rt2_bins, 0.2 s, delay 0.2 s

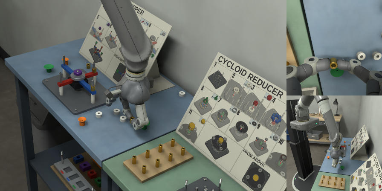R 562 -142 55, -1 5 -100, -22 97 5, 10, tips 0 -19 157, 30 114 165, 0 14 159, -30 114 166. Camera 224 -1316 962, 25 80 -55, 96 -27 5

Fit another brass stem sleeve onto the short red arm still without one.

0 107 157 143 128 128 129 255 128 128 128 128 124 131 128 127 128 128 124 131
